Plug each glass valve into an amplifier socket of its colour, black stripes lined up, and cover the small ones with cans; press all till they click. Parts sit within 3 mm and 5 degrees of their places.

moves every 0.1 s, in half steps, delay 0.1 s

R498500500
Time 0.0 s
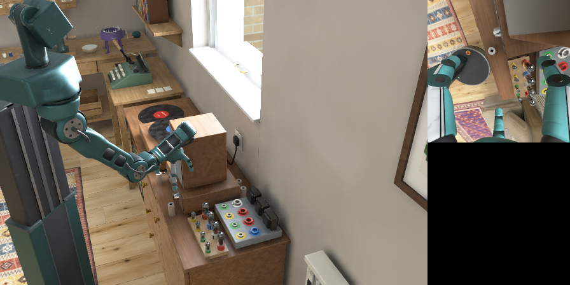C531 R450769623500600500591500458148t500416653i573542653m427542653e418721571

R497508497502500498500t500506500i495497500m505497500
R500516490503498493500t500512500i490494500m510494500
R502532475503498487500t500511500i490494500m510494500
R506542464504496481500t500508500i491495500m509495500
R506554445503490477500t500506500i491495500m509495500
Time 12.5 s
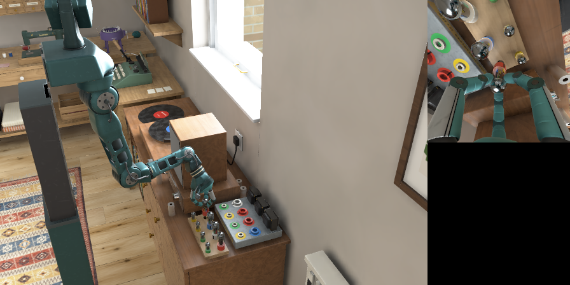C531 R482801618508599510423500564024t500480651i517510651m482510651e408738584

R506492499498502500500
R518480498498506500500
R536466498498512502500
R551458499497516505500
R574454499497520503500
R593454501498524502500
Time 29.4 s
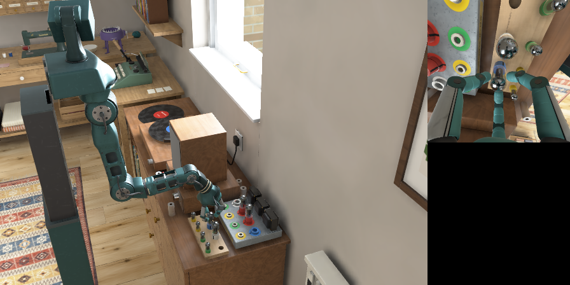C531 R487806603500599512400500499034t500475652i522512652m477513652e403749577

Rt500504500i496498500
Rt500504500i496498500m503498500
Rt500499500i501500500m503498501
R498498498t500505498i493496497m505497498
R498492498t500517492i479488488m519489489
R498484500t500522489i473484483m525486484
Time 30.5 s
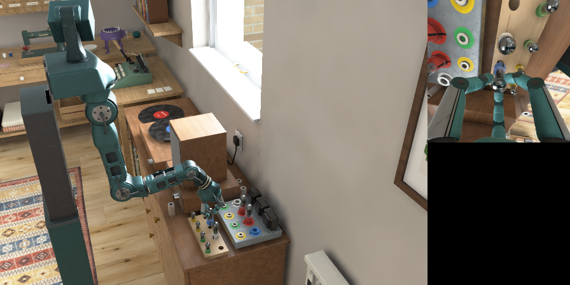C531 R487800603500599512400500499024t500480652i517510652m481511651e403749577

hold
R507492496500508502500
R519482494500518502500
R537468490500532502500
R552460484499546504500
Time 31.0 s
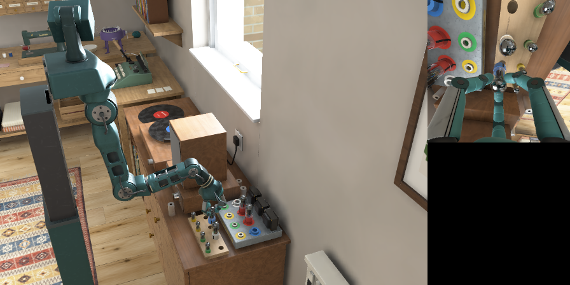C531 R490798602500599512400499507024t500480652i517510652m481511651e405749578

R574456475499562504500t500521489i474484482m525486484
R590458465497572503500
R603466458494580501500t500524487i471483479m528484481
R609474455492582500500t500526485i468481476m531482478
R605486457493580497500t500527483i467480474m532481476
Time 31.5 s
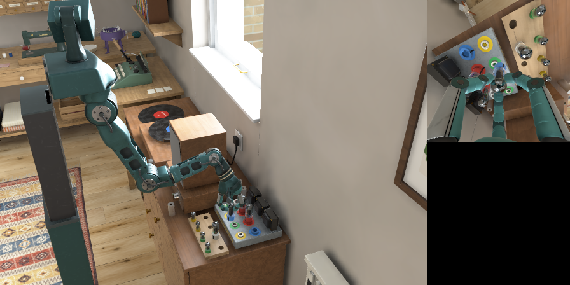C531 R512788594504600509422497563024t500480652i517510652m481511651e427743583

R597496465497574497500t500527484
R573506477499558496500
R546514485499540494500
R519522492499522496500
R501522496500510498500
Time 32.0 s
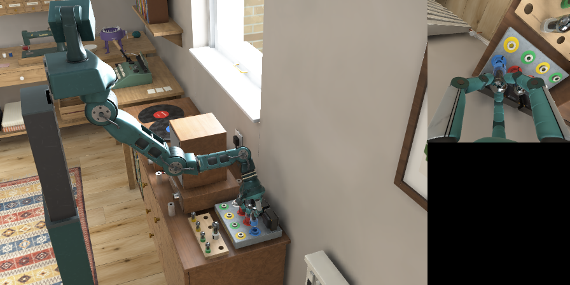C531 R533789587509600503463501593024t500481651i517510652m482511651e452727587

R494514499t500525486i469482477m530483479
Rt500519491i476485485m523487486
Ri476485485
hold
R493498497i476485484
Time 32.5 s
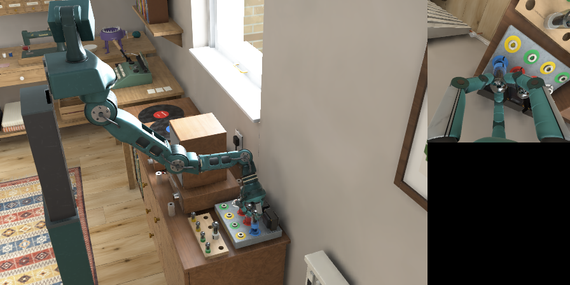C531 R533792587509600503465501594024t500480652i517510652m481511651e454725588

R495500497
R495504497500502502500
R493510497
R494516499
R491524498
R491524498
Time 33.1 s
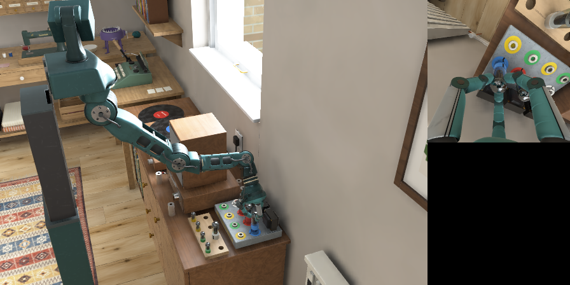C531 R533795587508600503466500594024t500480652i517510652m481511651e456723588

R489524496
R481530496498502502500t500521489i475484483m525486484
R483526498t500524487i472483481m528484481
Rt500526485i468482477m531482479
Rt500527484i467481476m532482478
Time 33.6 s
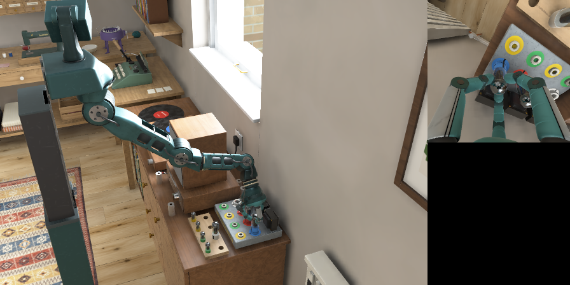C531 R534798587509600502467501594024t500481651i517510651m482511650e460718589

hold
hold
R513494501502500491500
R504492501503498493500
R485502497502498500500
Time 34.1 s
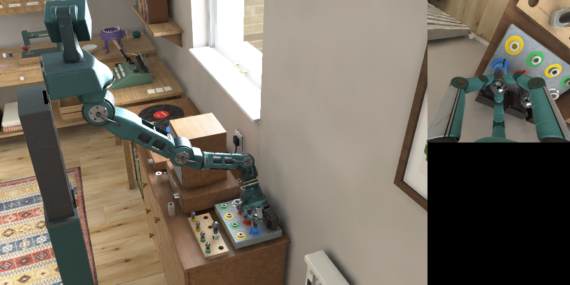C531 R534798587509600502467501594023t500481651i518510651m482510650e460719589

R485496497
R487492497
R487490497
Rt500524487i470483480m529483480
Rt500526485i469482478m531482478
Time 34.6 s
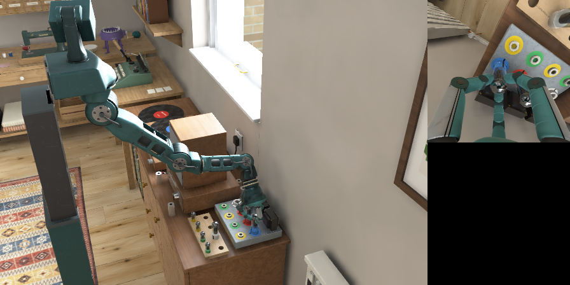C531 R533797587509600503466500594024t500481651i517510651m481511651e456723588

Rt500527484i467481476m533481476
hold
R489492498t500520490i476486485m524486485
Rt500506498i492496497m508495497
R489494496500500500500t500499500i501500500m499500500
R489496496t500499500
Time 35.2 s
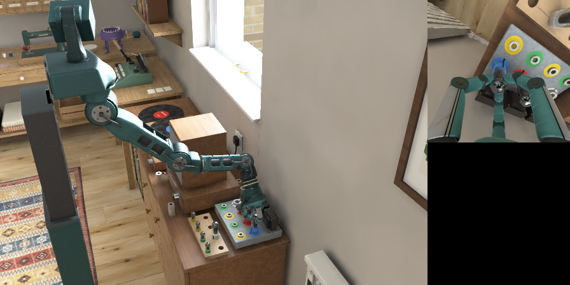C531 R533797587509600503466501594026t500479652i517510652m480511652e456723588

R489494496t500499499i501501499m499500499
R491484498t500498499i502501499m499500499
R491472498t500495500i505503500m497502500
R491458498t500494501i505503501m496503501
R491454498502504500500i504503501
